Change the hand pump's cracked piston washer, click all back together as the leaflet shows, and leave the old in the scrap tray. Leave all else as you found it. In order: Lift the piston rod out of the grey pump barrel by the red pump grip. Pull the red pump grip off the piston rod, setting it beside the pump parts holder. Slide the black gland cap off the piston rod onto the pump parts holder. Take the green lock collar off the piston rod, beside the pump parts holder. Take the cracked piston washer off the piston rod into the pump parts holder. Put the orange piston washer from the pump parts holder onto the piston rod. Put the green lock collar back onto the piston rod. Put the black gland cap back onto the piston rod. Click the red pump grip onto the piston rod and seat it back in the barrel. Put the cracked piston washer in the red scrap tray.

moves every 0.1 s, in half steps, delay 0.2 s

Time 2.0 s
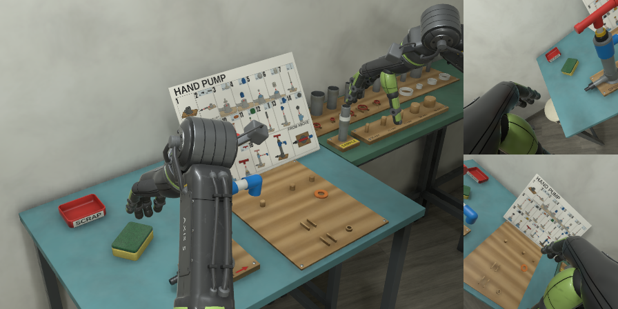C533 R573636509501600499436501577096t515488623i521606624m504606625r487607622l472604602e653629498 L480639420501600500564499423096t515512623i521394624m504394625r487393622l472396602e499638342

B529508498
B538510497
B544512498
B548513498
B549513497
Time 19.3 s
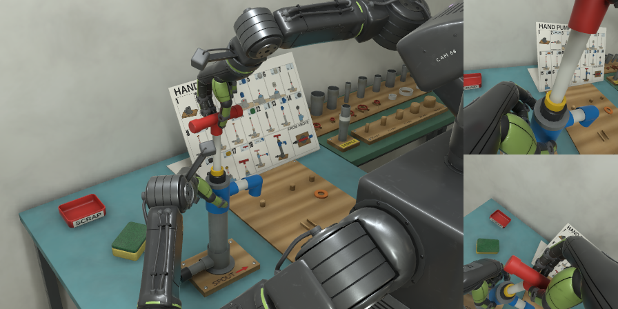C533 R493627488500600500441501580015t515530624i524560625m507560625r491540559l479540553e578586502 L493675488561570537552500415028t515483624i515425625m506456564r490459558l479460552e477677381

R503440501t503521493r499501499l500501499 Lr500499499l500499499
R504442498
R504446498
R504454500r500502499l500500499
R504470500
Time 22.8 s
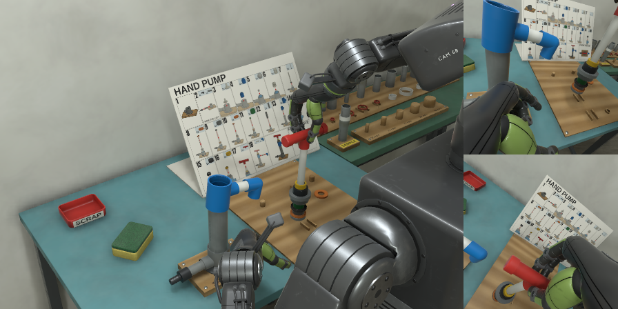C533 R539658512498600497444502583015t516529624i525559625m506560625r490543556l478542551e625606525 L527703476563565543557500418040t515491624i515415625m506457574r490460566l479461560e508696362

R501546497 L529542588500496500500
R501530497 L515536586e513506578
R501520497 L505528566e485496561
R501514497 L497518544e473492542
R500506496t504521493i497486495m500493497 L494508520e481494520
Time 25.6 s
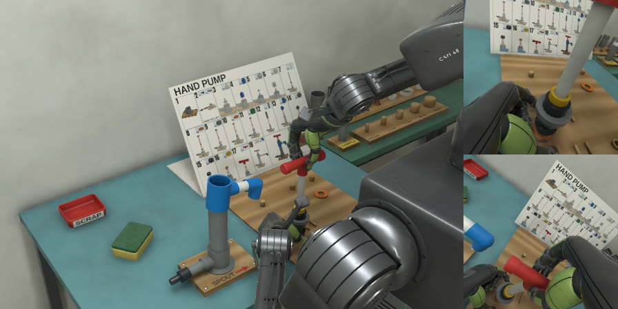C533 R540670513498600497443501582015t516529624i523559626m506560625r490543556l478542551e625612526 L539720512561565545559500419040t515491624i515416625m506457574r490460566l479461560e514699394

Rt505530488m500490495 Li500512500
Lt500490500i500512500
Lt500491500i500510500
Lt500491500i500506500
Lt500501500i500502500
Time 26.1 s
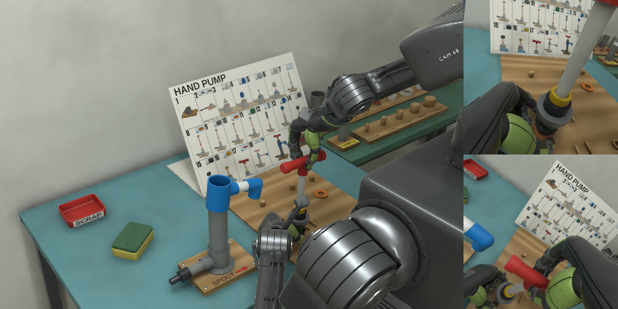C533 R540670513498600497443501582015t516530624i522559625m506559624r490543556l478542551e625613526 L539720512561565545559500419018t515476625i515431626m506457574r490460566l479461560e514699394

Lt501491497i502513496m500500499r500500499l500499499
Lt502479493i504524491m500500497r500500497l500500497
Lt503470490i505530488l501500497
Lt502474491i504525490m500500497r500500497l501500497
R502506499 Lt502475492i504524491m500500497r500500497l501499497
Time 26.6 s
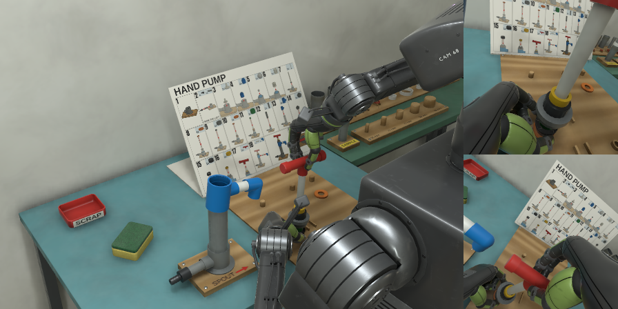C533 R540670513498600497443501582015t516530624i522559625m506559624r490543556l478542551e625613526 L539720512561565545559500419012t516473624i516436624m506456572r490460563l479461557e514699395

R502512499 Lt502473490i504527489m500500497
R504516498t502530488i498480491m499491496 L501490497i500528488m500500497r500500497l500500498
R505520497 L499484498m500500497r500500497l500500498
L499482498t503475491m500500497l500500498
Ri496485494m499489495 L499482498t503478493i501526489m500500497r500499498l500499498
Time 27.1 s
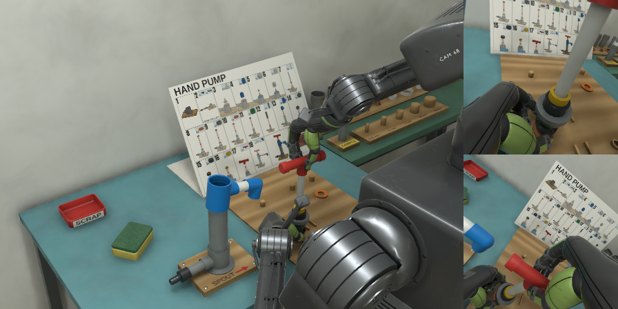C533 R539671513497600497444500583014t517530624i525559625m506559624r490543556l478542551e625613526 L539719512561565545559500419011t515472623i518436625m506456567r491460559l479460554e514699395

Lt504483495i500522492m500500497r499499498
Lt504480493i500525490m500499498l500499499
R504518498 Lt505477492i501527489r499499499l500499499
Lt503479493i502524490m500499499
Li504523491r500498499l500499499
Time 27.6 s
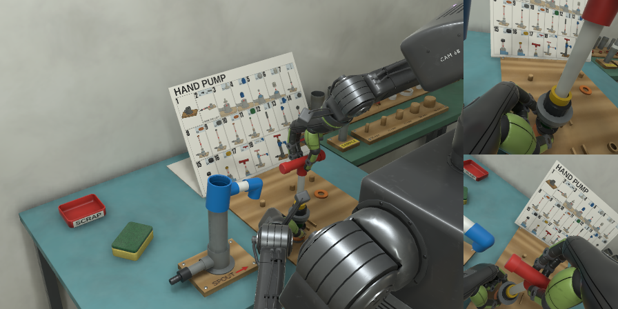C533 R539671513497600497443501582014t516530624i525559625m505559624r490543556l478542551e625613526 L539717512561565545559500419011t517472624i515436625m506456563r490459557l478459552e514699395

hold
L499500498t501480494i504522492
L499508498
L499516498t501485496i503518494
L499520498t500491498i501512497
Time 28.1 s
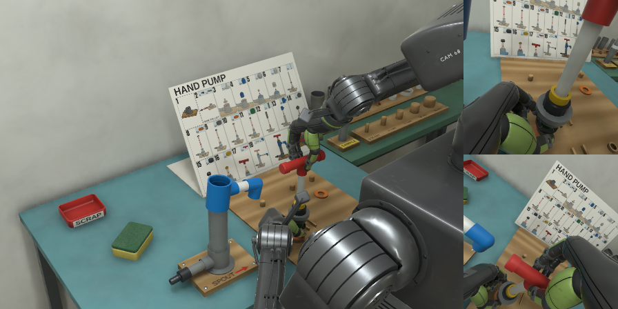C533 R539671513497600497443501582014t516530624i525559625m505559624r490543556l478542551e625613526 L539717512561565545559500419012t517473624i516436625m506455563r490457556l478458551e514699395

R504516498 L499520498t500489497i501514496
R504508498 L501520497t501484495i502517494
R504498500 L501526497t501478493i503521492
R504490500 L500526496t502473491i504523490
R502484499 Lt501471490i504525489
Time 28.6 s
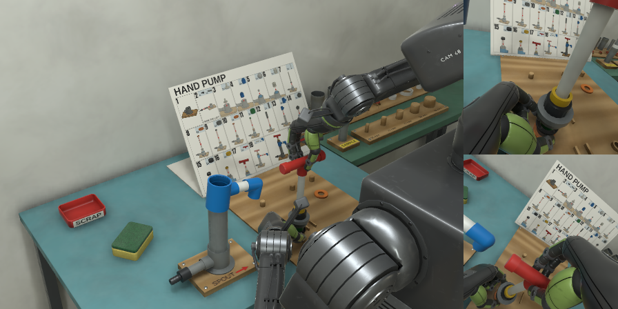C533 R540670512498600497443502582014t516530624i525560625m505559625r490543556l478542551e625613526 L539720512562563547559502419013t517475624i516438624m506455563r490457556l478458551e514699394

R500476500
R500470500m500487493
hold
hold
hold
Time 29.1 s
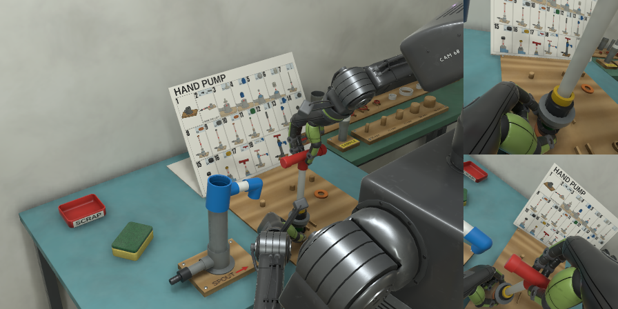C533 R540666513498600497444501583014t516530624i525560626m505559624r490543556l478542551e625611526 L539720512562563547559502419013t519475624i518439624m506455563r490457556l478458551e514699394

hold
R502484499 L502518495
R503472501t502527489i496485494m501489494 L502514495t499474491i502522491
R507476510t502525491i496486495m501490495e514486498 L502508495t499476492i502521492
R513486518t502524491e523492498 L502504495t499477493i501519493
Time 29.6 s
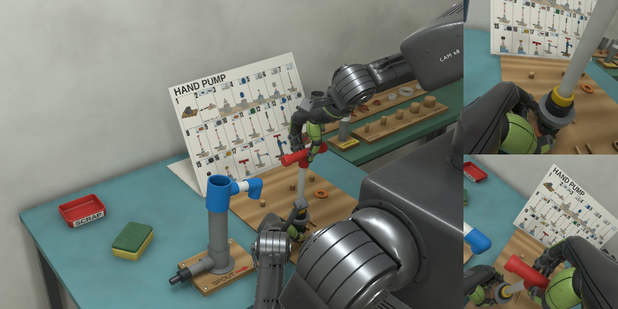C533 R540664513498600497444502583014t516530624i525560626m505559624r490543556l478542551e626610525 L539720512562564546559501419013t519475624i518439624m506455563r490457556l478458551e514699394

R519492526t502523492i498487495m499490495e532500498 Lt498479493
R523496529t501522492e537506498 Lt498480494i499519493
R515498517t501522493m499491496e523502498 Lt499480494
Ri497488496e506500499 Lt500481494i501518493
Rt502522493
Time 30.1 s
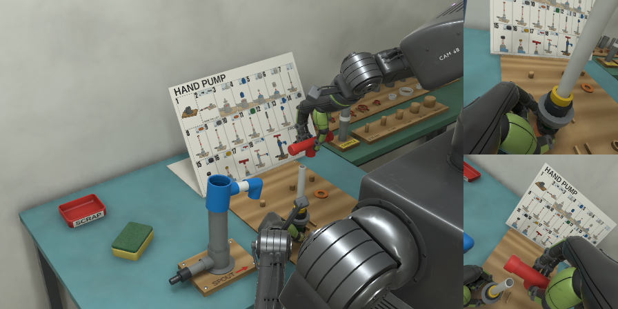C533 R545662519498600497444502583015t516530624i524559625m506559624r490543556l478542551e633609525 L539720512562564546559501419013t517474624i516437625m506455563r490457556l478458551e515699394

R498498496i498489496
hold
hold
R498498496
R497498495
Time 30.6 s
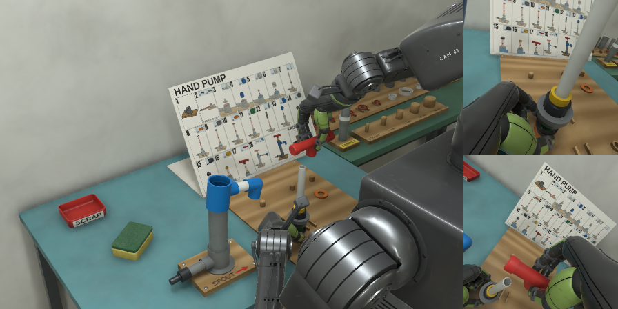C533 R545662519498600497444502583015t515530624i524559626m506559624r490543556l478542551e633609525 L539719512562564546559501419013t517474624i515438624m506455563r490457556l478458551e514699394

hold
R498498496
hold
hold
R497506517 Lt500490498i501509497
R493518541t503521493 Lt500499500i500501500
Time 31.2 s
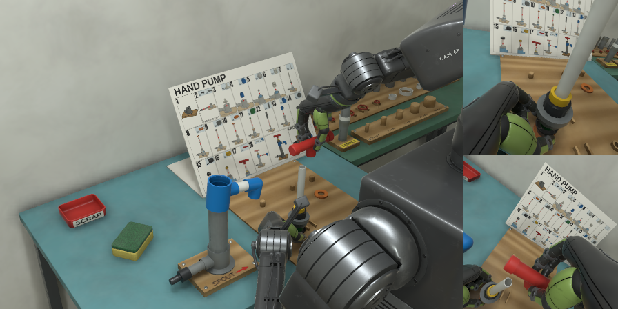C533 R544662519498600497444502583015t515530624i525559626m506559624r490543556l478542551e633609525 L539719512562564546559501419013t517475624i515438624m506455563r490457556l478458551e514699394

R489530565498500501500 Lt500502500i500498500
R486540582496500500500 Lt500504499i500496500
R486550587 Lt499506500i499490501m500500502r500501502l500501501
R487560584498500501500 Lt498507500i499487501m500501507r500503503l501503503
R487572575498500501500e487530504 Lt497506501i499488501m500501509r500502506l500501504
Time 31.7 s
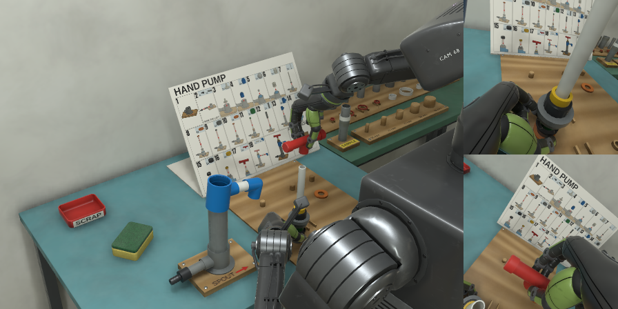C533 R542672538499600494444504583015t516530624i525560626m506559624r490543556l478542551e633616526 L539720512561564545559500419020t518479624i516434624m506455563r490457556l478458551e515699394

R490582562498500501500e482534504 Lt498501500i500495500m500501507r500501504l500501503
R491592546e478538504 Lt499498500i500500501m500500505l501501506
R494600534501500502500 L501498497t500497500i500502500r500500502
R495602518 L501502497r500500502
R498598505501500502500 L502504499m500500501r500500502
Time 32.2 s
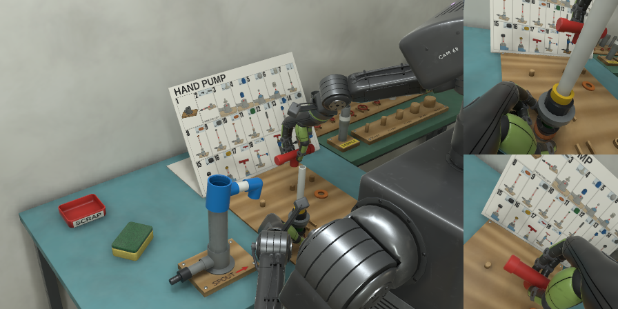C533 R539699555498600492444506582015t516530624i525560626m506559624r490543556l478542551e628626527 L539721512561565545559500419026t515482624i515425626m506456573r490460563l479461559e515699394

R499580498 Lr500500502
R499558498e483528497 Lr500500502
R499538498e486518498 Lt499500500r500500502
R501524497e495510498
R500510496 Lt498500500
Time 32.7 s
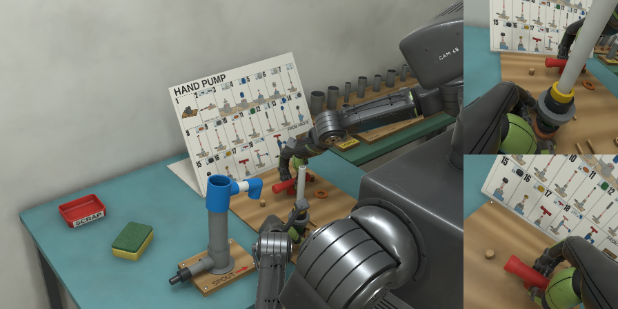C533 R539716555498600492444506582015t516530624i525560626m506559624r490543556l478542551e624636526 L539722512561565545559500419026t516481624i515425625m506457574r490460565l479461559e515699394

hold
L499500498
hold
Rt503516495i498492497m500494497 Lt498496500i500504500
Rt501506499i499497499m500498499 Lt499496500
R500498496t500499500i500501500m500501500 Lt499495500i500505500
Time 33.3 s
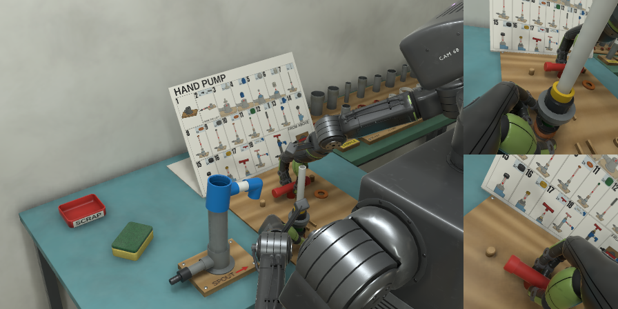C533 R539717555498600492444505582015t516529624i524560625m506559624r490543556l478542551e624636526 L539722512562565545559500419025t516481624i515426625m506457574r490460566l479461559e515699394

Rt500497500i500503500m500503500 Lt499495500i500504500
R499496498t500495500i500505500m500505500 Lt499499500i500505500
R499494498t500489499i500514499m500513500r500498504l500499504 Lt499498500i500502500
Rt499493500i500512500m500511501r500499504l500499503 Lt499494499i501505499m500500499r500500499l500499499
R500492496i499507500r500498507l501498506 Lt499492498i501506498m500500497r500500497l500500497
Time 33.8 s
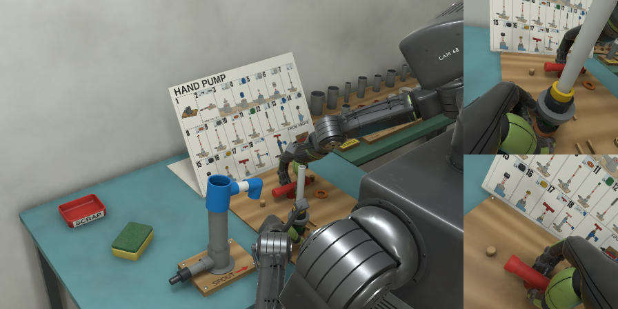C533 R539717555498600492444505582028t516523624i524566625m506566624r490542557l478541551e624636526 L539722512561565545559500419021t516479625i515430626m506457574r490460566l479461559e515699394

R501490497t499500500l500500503 Lt499490498i501507498
R499476498t500501500r500500503l500500503 Lt499491499i500507499m500500497r500500497l501500497
R499460498r500500502l500500502 Lt499492499m500500497r500500497
R499452498r500500502 Lm500500497l501499498
R501458497 Lm500500497r500500497l500500498
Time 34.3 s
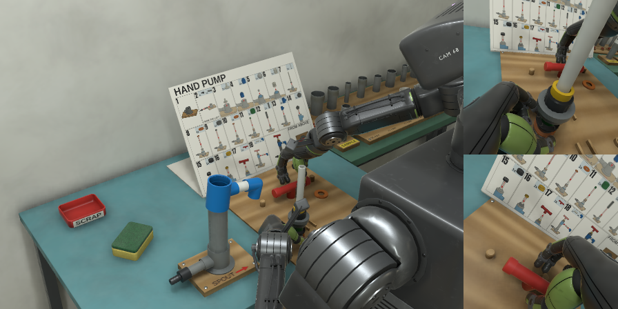C533 R539712555498600492444505582039t515520624i524573625m506573625r490541564l478540557e625634526 L539722512562565545559500419019t517477625i515430625m507456570r490460562l479461556e515699394

R501474497r500500502l501500501
Lm500500497r500499498l500499498
hold
Rl500499501
Lm500499499r499499499l500499499
hold
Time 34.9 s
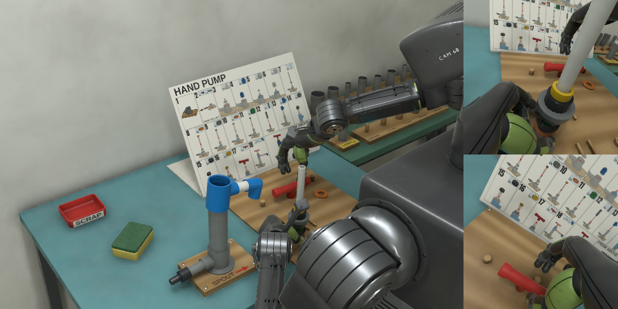C533 R539707555498600492444505582038t515520624i524573625m506573625r490541566l479539560e627631526 L539722512561565545559500419019t517477625i515431625m507456565r490458558l479459552e515699394

R498496496
hold
R499496498
R499496498
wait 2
Rt500499500i500502500m500499500
Rt500493502i499509502m500492496
Rt500481501i496521501m499478480
Rt500473499i495526499m500472461
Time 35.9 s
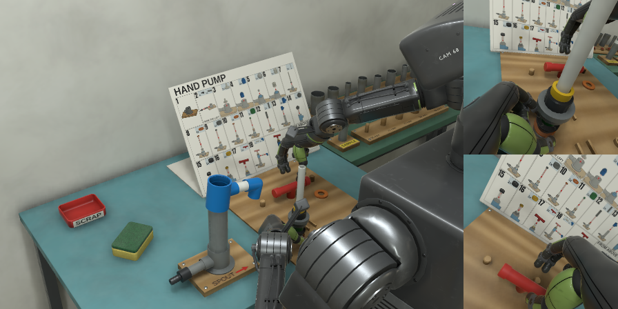C533 R539707555498600492444505582039t515520624i523575625m506573625r490541566l479539560e626631526 L539722512561565545559500419019t517477625i515431625m507456565r490458558l478459552e515699394

Rt500475497i494522496m501480456
Ri495512497m501493471
Rm501498490
Rm500500496
Rm500500498
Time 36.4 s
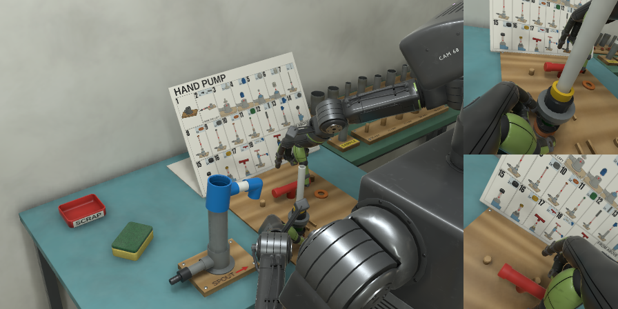C533 R539707555498600492444505582071t515489623i516605624m506544577r490541566l479539560e626631526 L539722512561565545559500419019t517477625i515431625m507456565r490458558l478459552e515699394

R502496490499500503500t500517502i500489502
R506492480495500507500
R511486464491500513500t500514501i500487501
R514482447489498519500t500509500i500489500
R520478435487498524500t500510500i500490500e560500491
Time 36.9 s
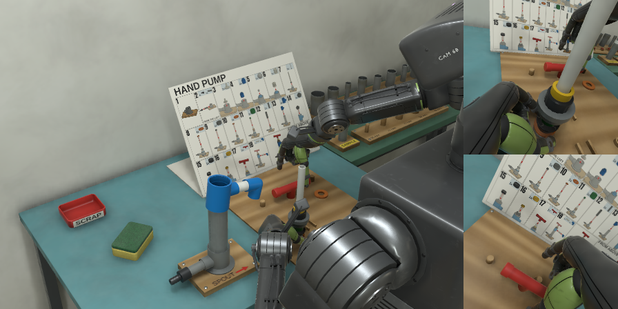C533 R540706552494599490443505582052t515503625i515595626m506543574r490541566l479539560e631631526 L539722512562565545559500419019t517477625i515431625m507456565r490458558l478459552e515699394

R521476428484500527500t500511500i500489500e563500488
R520476426482500527500t500509500i500490500
R520476426482498527500t500501500i500497500m500500499r500500499l500500499
R519478429483498526500t500500499i500497500m500501500r500499500l500501500
R519480433485498525500t500500499i500497499m500500499
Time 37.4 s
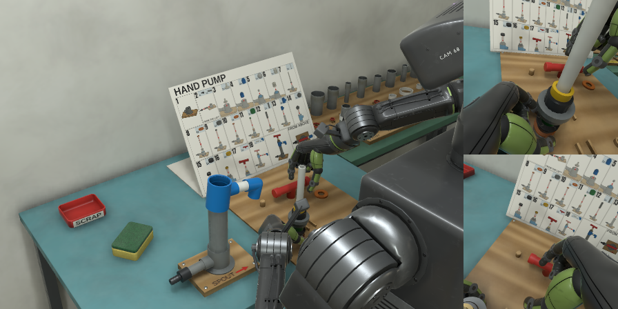C533 R544700534471593477442503581030t515516625i515579626m506543574r490541566l479539560e648632522 L539722512561565545559500419019t516477625i515431625m507456565r490458558l478459552e515699394

R514482445488498521500t500505499i500492499m500500498r500500498l501501499
R510488460490500516500t500502500i500498500m500499500r500501500l501500500
R506492475494500510500t500506500i500495500m500500499r500501498l500500499
Rt500499500i500503500m500500502r500500501l500499501
R500498496
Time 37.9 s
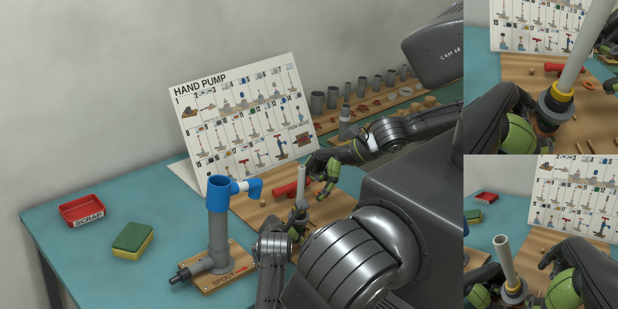C533 R547695519454582467441500581026t515518624i515574625m506543573r490540565l479540559e658635517 L539722512561565545559500419019t517477625i515431625m507456565r490458558l478459552e515699394

Rm500500501
hold
R495504494
R485512487
R478522482
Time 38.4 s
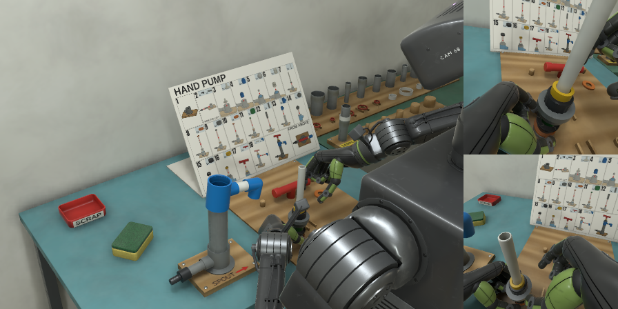C533 R547695518454582466441500581028t515517624i515576625m506543574r490540566l479539560e658635517 L539722512561565545559500419019t516477625i515431625m507456565r490458558l478459552e515699394

R474530477
R474530477
R481524483
R490516489
hold
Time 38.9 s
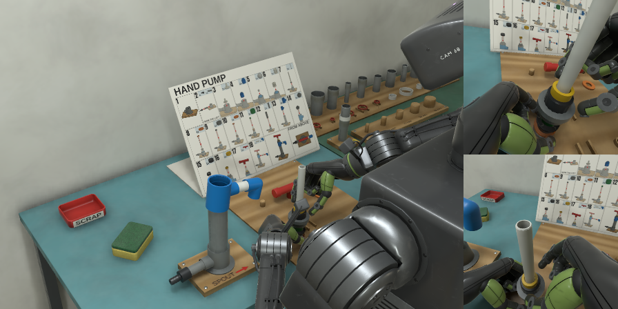C533 R541702514454582466441500581028t515517624i515576625m506543574r490540566l479539560e651642519 L539722512561565545559500419019t517477625i515431625m507456565r490458558l478459552e515699394

R498498496
hold
hold
Rt500505500i500496500
hold
Ri500496500 Lt498492498
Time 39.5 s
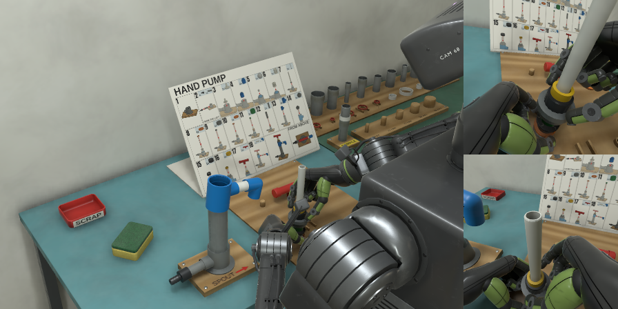C533 R540704513454582466441500581027t515518624i515576625m506543574r490540566l479539560e650643519 L539722512561565545559500419019t517477625i515431625m507456565r490458558l478459552e515699394

Rt500504500i500496500
hold
Rt500503500i500496500
Rt500500501i500496500
Ri499500500
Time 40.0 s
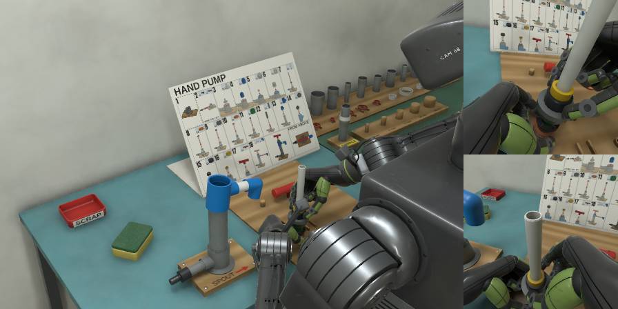C533 R540704513454582466441500581019t515523624i516570625m506543574r490540566l479539560e650643519 L539722512561565545559500419019t516477624i515431625m507456565r490458558l478459552e515699394

Rt500505499i500497499m500500499r500500499l500500499
Rt501510498i501494499m500500497r500500497l501500497
R499494498t500509498e497492504
R499484498t500508498i501491498m500500497r500500497
R499468498t500508498m500500497r500500497l501500497
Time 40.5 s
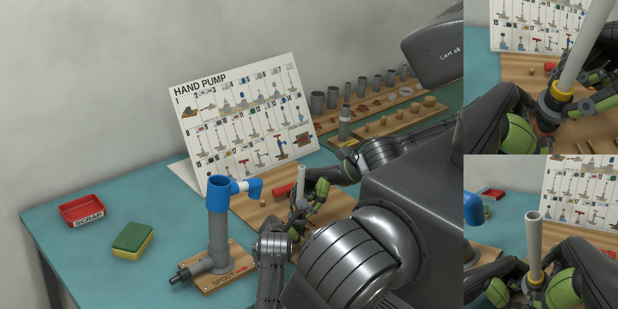C533 R540703513454582466441500581017t515525624i516569625m506543572r490540564l479539557e650642519 L539722512561565545559500419019t516477624i515431625m507456565r490458558l478459552e515699394

R501454497m500500497
R501434497t501509498m500500497r500500497
R499410498m500500497r500500497l500500498
R499394498e508450503
R501390497m500500497r499501498l500501498e510446502
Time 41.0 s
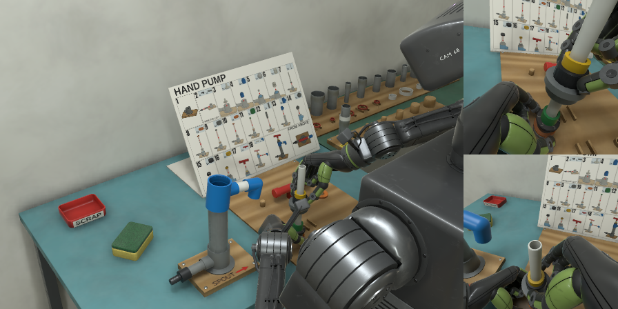C533 R540688513453582466441500581016t515525624i515569625m506543567r491540560l480539554e652635520 L539722512561565545559500419019t516477624i515431625m507456565r490458558l478459552e515699394

R500398496e507454501
R498412496e503464501
R500432500m500501498r500501499l500501499
R505456502
R516478510
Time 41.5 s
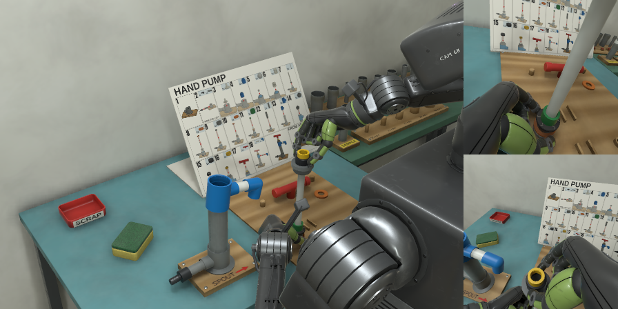C533 R541664513454582466441500581016t515525624i515569625m506544564r490541558l479540552e654624520 L539722512561565545559500419019t516477624i515431625m507456565r490458558l478459552e515699394

R531490523m500501500r500501499l500501499
R541496529
R539498526
R528498517r499501499
hold
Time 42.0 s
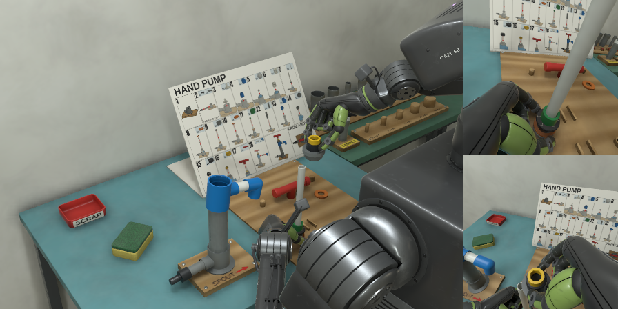C533 R549661519454582466441500581017t515525624i515569625m506545563r490542556l478542551e663623515 L539722512561565545559500419019t516477624i515431625m507456565r490458558l478459552e515699394

hold
hold
R499498498
hold
R497504504500502500500
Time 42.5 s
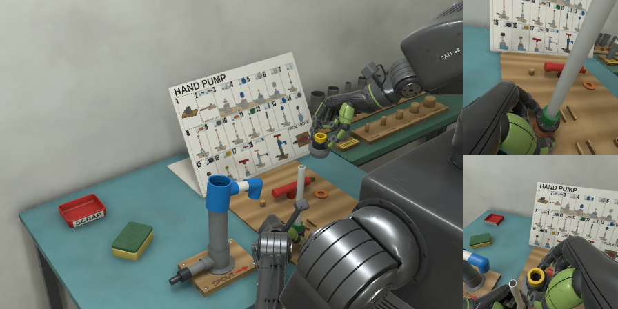C533 R550661521454582466441500581017t515525624i515569625m506545563r490543556l478542551e664623514 L539722512562565545559500419019t516477624i515431625m507456565r490458558l478459552e515699394

R491518513498506501500
R483540526498512501500
R475562536498518501500
R472578540498518501500
R475592536499518503500e469530515
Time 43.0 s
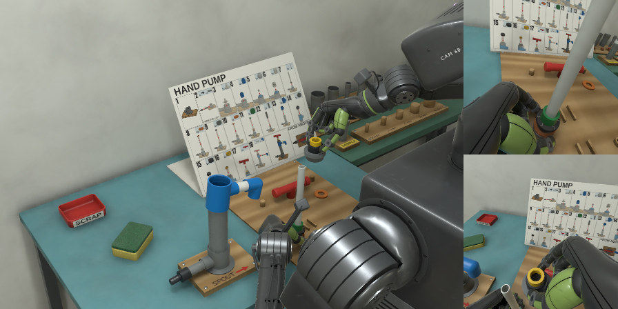C533 R547670527451581469448501585017t515525624i515569625m506545563r490543556l478542551e660626517 L539722512561565545559500419019t516477624i515431625m507456565r490458558l478459552e515699394

R481600529499516503500
R486604522499510503500
R491604513500506500500
R496604506502504499500t502509499r500501500
R498590501
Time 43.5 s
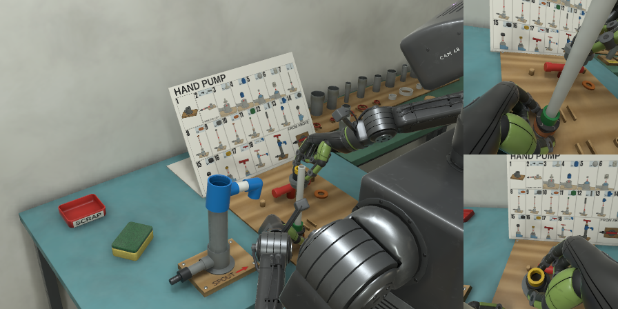C533 R542697535446580473457502590017t515525624i515569625m506545563r490543556l478542551e652637520 L539722512561565545559500419019t516477624i515431625m507456565r490458558l478459552e515699394

R501568497e485536496
R501546497e489526496
R501530497500502500500e494518496
R499516498
hold
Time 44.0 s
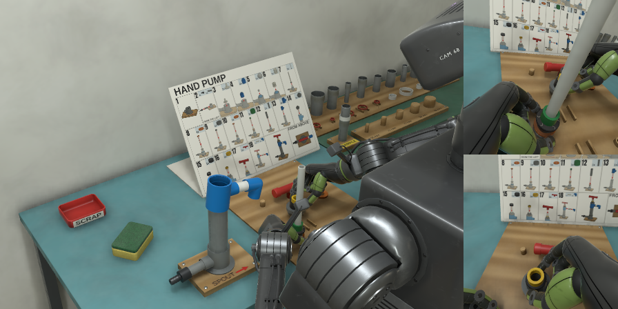C533 R542715535446580474459502591017t516525625i515569625m506545563r490543556l478542551e648647519 L539722512561565545559500419019t516477624i515431625m507456565r490458558l478459552e515699394

R501502497
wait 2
R501500497t500505499i500496500
R502498495t499500500i499500500
Rt500498500i500502500
R500498496500500500500t500495500i500504500
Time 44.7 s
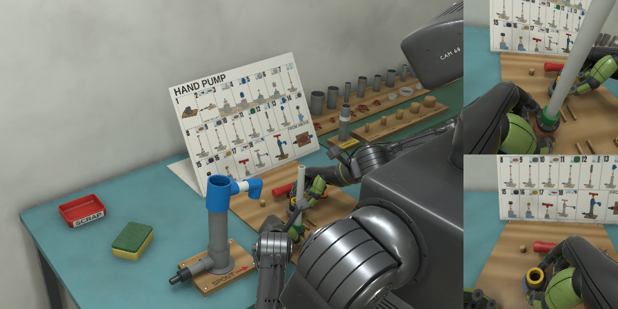C533 R542716535446580474459502591018t516524625i515569625m506545563r490543556l478542551e648647518 L539722512561565545559500419019t516477624i515431625m507456565r490458558l478459552e515699394

hold
R501496497
R502492499t500498500m500499503r500498502l500499502 Lt500493499
R504488503m500500506r500497504l500499503
R512476507t499499500m500500506r500498507l501497504
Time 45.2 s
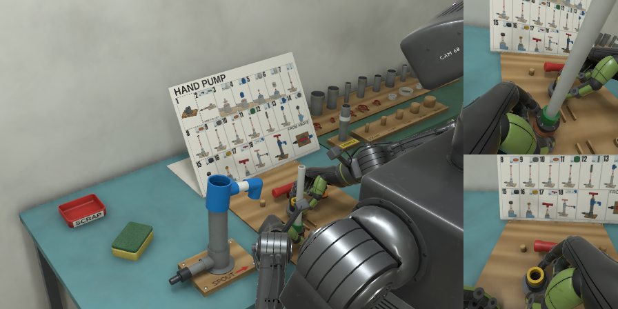C533 R542715535446580474459502591025t516520625i515573625m506545564r490543556l478541551e649647518 L539722512561565545559500419019t516477624i515431625m507456565r490458558l478459552e515699394

R520464510t499500500i500501500m500500506l501499505
R523458507500498500500m500499505r500500503
R519462498500494500500m500499504r500500502l500500503
R512472479502490499500r500500502
R507482459502486499500r500500502l500500502
